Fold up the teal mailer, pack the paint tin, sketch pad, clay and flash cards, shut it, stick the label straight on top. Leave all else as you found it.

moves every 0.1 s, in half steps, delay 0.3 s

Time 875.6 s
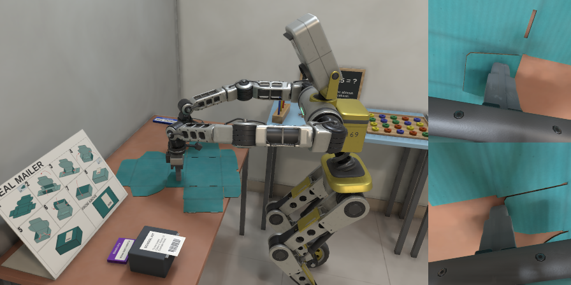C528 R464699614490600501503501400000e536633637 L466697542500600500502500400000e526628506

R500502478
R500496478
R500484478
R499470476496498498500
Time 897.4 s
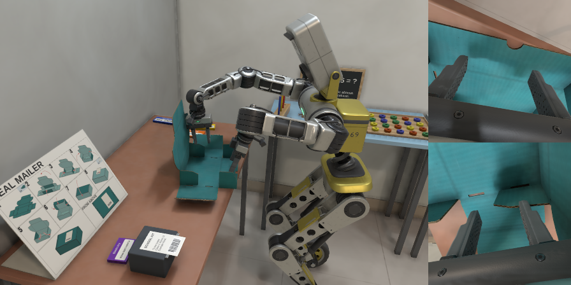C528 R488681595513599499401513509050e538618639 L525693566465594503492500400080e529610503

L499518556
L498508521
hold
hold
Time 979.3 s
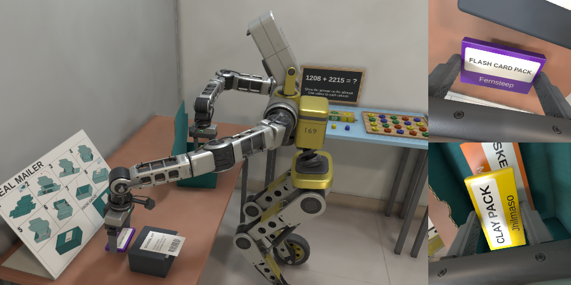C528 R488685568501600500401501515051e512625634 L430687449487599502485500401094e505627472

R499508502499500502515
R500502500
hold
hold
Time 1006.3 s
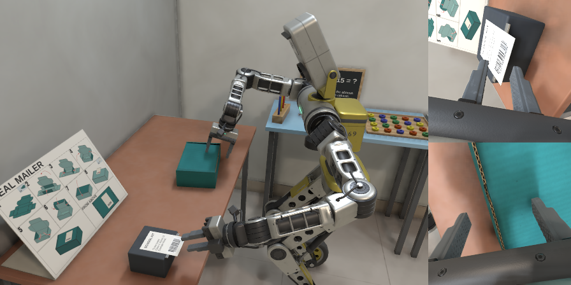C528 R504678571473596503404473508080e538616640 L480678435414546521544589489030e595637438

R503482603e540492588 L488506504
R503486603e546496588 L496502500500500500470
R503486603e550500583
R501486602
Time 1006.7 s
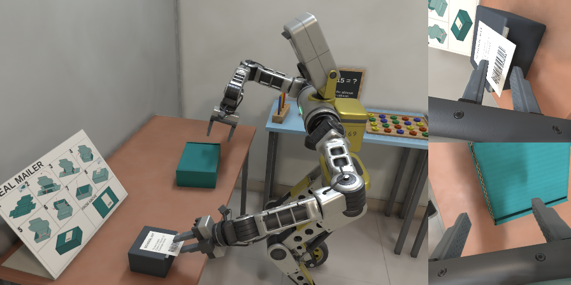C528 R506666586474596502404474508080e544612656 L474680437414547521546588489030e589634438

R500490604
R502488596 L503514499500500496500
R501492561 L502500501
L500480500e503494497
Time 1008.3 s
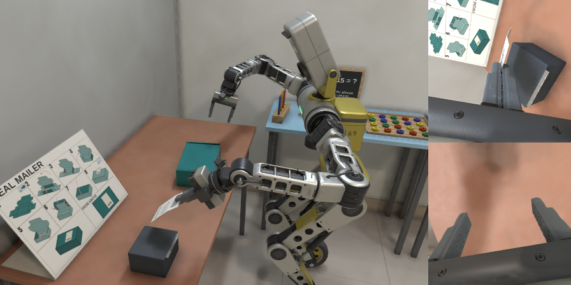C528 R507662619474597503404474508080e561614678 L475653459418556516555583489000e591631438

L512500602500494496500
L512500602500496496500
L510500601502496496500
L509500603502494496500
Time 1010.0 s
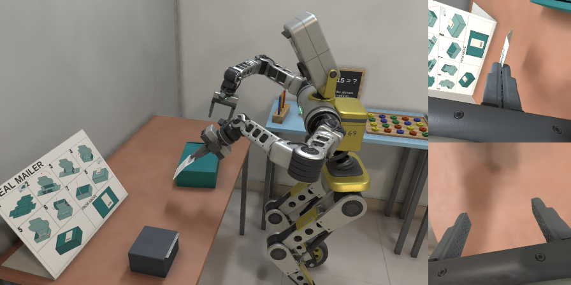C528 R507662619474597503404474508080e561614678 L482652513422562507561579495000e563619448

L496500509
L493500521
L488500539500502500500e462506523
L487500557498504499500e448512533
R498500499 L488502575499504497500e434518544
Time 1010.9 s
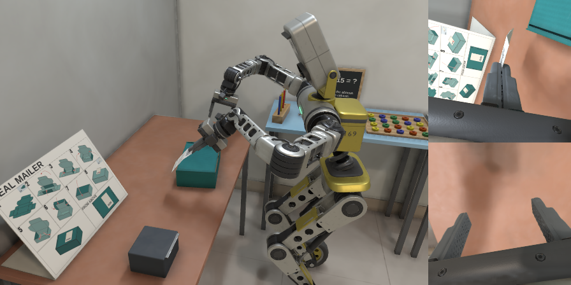C528 R507662619474597503404474508080e561614678 L479652530423563509562578492000e548622458

L519506590500500500500e444554583
L522506578e455552583
L522510567501498498500e466550577
L520508556501496498500e475540565
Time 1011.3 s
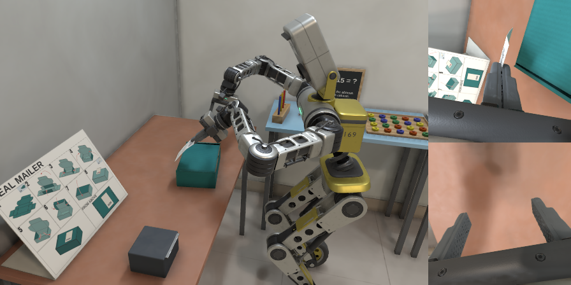C528 R507662619474597503404474508080e561614678 L482654551423563510563577492000e534632475

L519506543e483534556
L516504530500498500500e490526539
L508502516e496516526
hold
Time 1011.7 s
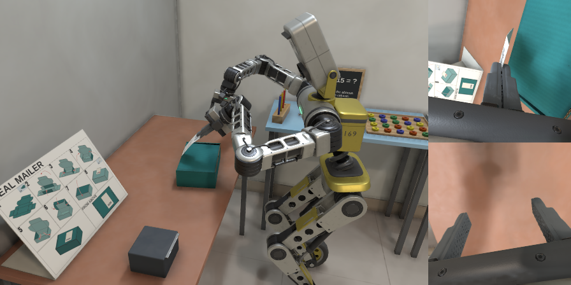C528 R507662619474597503404474508080e561614678 L486655563424564508564577493000e528641490

L500502500
hold
hold
hold
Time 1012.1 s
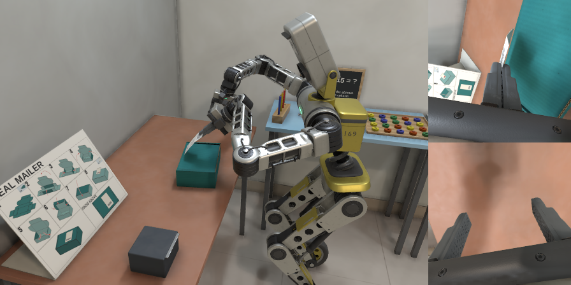C528 R507662619474597503404474508080e561614678 L488656565424564508564577494000e528643493

hold
L502498501
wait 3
L500520500498498499500
L500538500
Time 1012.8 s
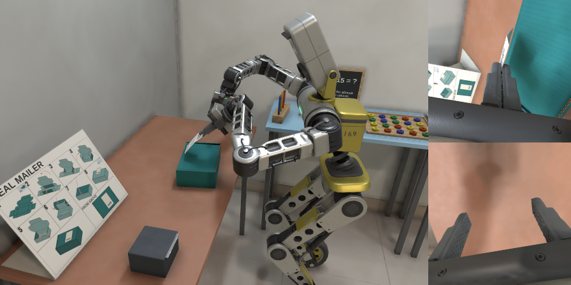C528 R507662619474597503404474508080e561614678 L488656565424564508564577494000e528643493

L503538499500498500500
L507524499
L513520499
L518524499
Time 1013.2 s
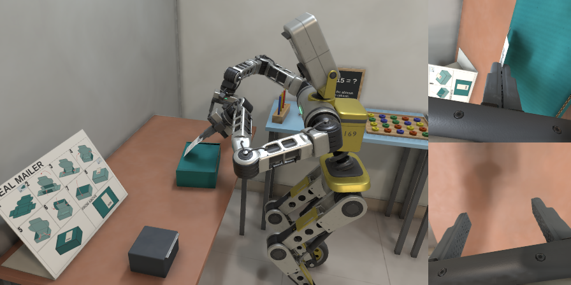C528 R507662619474597503404474508080e561614678 L488661565424564507564576494000e528647492

L522532498
L522538498
L518540499e513540501
L515540500e517550501
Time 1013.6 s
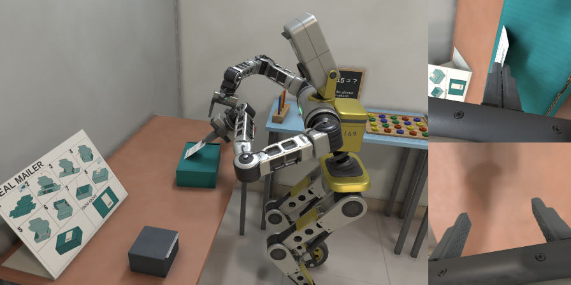C528 R507662619474597503404474508080e561614678 L492667565424564507564577494000e529650492

L511534500e516544502
L507526499e514532502
L504516500
L502506501500500500512
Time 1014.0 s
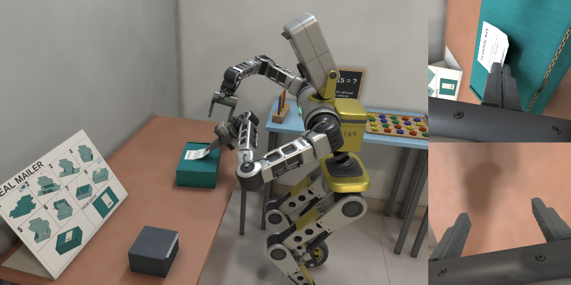C528 R507662619474597503404474508080e561614678 L495675565424564507564577494000e532659492

hold
hold
hold
L503498499
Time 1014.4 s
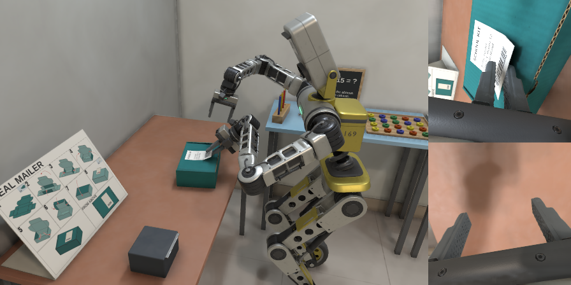C528 R507662619474597503404474508080e561614678 L495677565424564507564577494012e534661492

L518500499e507516505
L534502497e513530510
L536500496e513530510
L525496497500500500488e509520510
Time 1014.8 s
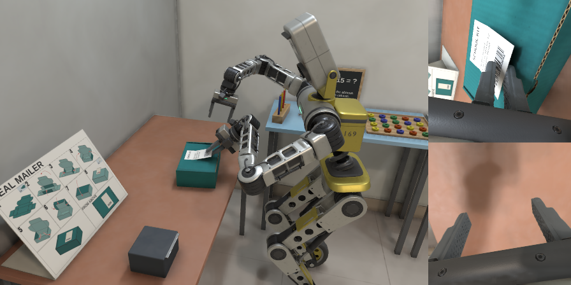C528 R507662619474597503404474508080e561614678 L497677565424564507564577494012e534662492

L511492500
L496488500
L480496502
L471510503e506510502
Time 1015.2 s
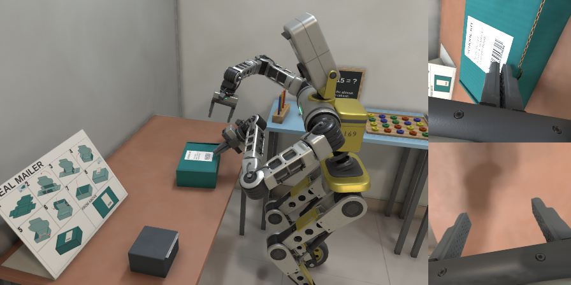C528 R507662619474597503404474508080e561614678 L502676564424564507564576494000e536667494

L473524502e516528502
L482530501e523536503
L491520501e519528506
L496502500e510516506
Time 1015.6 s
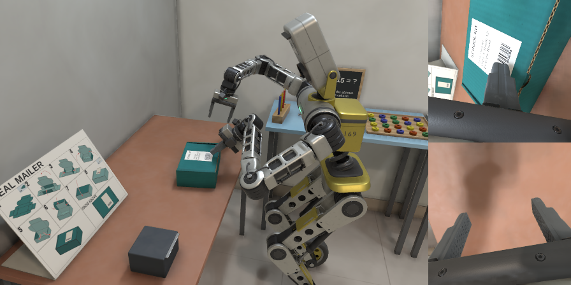C528 R507662619474597503404474508080e561614678 L497678565424565507564576494000e537669494

L491488501
L478478502
L451484504
L433500505
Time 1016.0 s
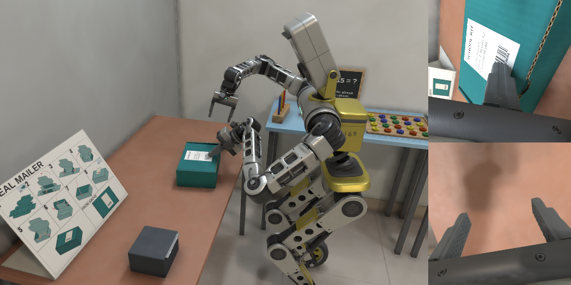C528 R507662619474597503404474508080e561614678 L496679565424564507564576494000e539673495

L451516504
L481520503
hold
L500502500
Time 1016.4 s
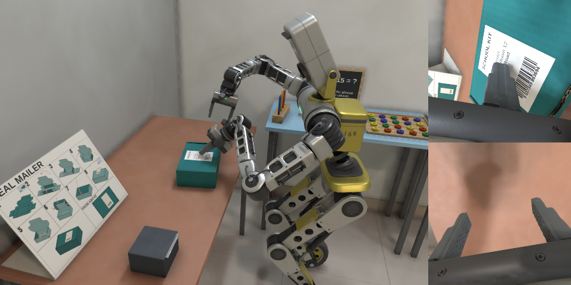C528 R507662619474597503404474508080e561614678 L485678566424565506564576494000e538671497

L494490500e491488501
L482478501e485480505
L455484503e485480509
L437500506e488486513
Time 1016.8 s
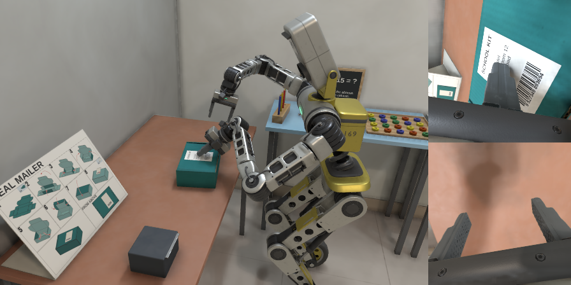C528 R507662619474597503404474508080e561614678 L484678566424564507564577494000e538671496

L453516504
L482520501
L500512500
L503502499
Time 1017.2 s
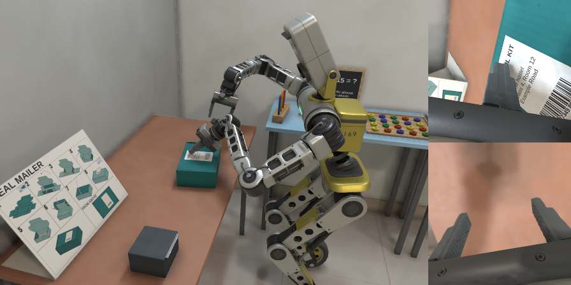C528 R507662619474597503404474508080e561614678 L474678567424565507564576494000e535668498

L505486498
L509464493
L517444475
L522436451500500500540e497476464
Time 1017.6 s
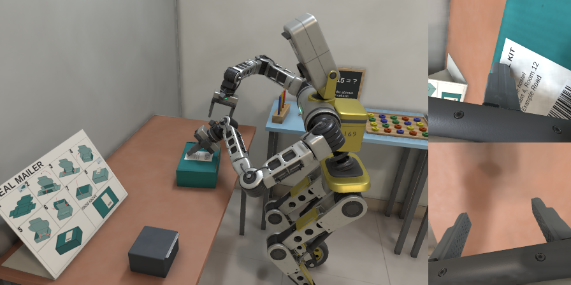C528 R507662619474597503404474508080e561614678 L474678567424564507564577494000e535668498

L526444431500500500540e505476446
L528456421500500500540e515480433
L529466414498498499533
L529472413
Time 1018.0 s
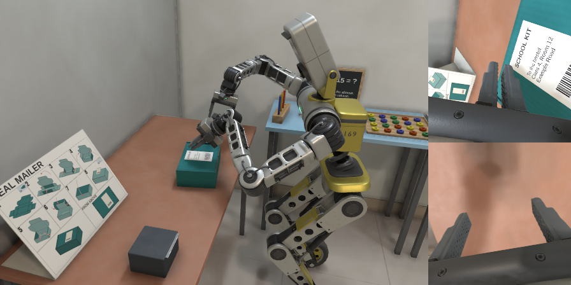C528 R507662619474597503404474508080e561614678 L479665557424564507564577494037e535664491

L529476413500500500500
L529478413
L528476412e552478422
L527478418e554476427
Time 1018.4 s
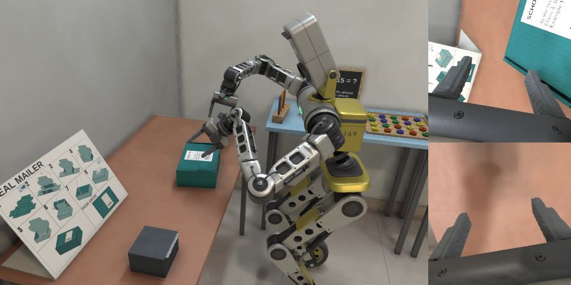C528 R507662619474597503404474508080e561614678 L485659539424564506564577494070e542662476

L517486449e535484456
L505496483e511492485
hold
hold
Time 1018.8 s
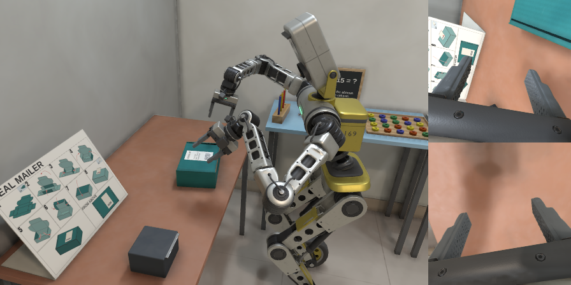C528 R507662619474597503404474508080e561614678 L490655523424564507564577494070e552658461

hold
hold
hold
hold
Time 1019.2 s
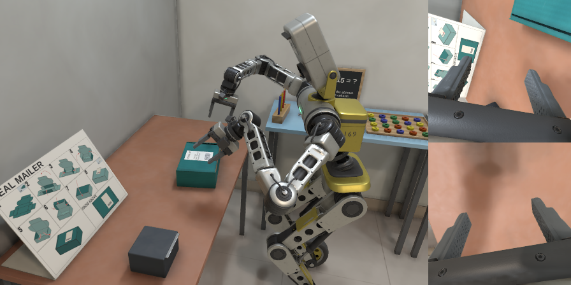C528 R507662619474597503404474508080e561614678 L490655522424564507564577494070e551657461

hold
hold
hold
hold
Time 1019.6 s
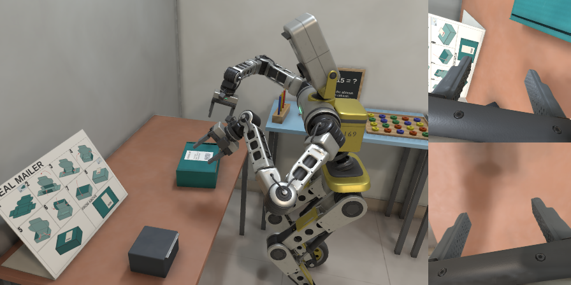C528 R507662619474597503404474508080e561614678 L490655523424564506564577494070e551657461

hold
hold
hold
hold
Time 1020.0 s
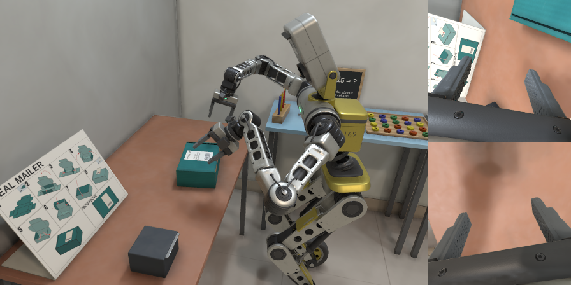C528 R507662619474597503404474508080e561614678 L490655523424564506564577494070e551657461

done
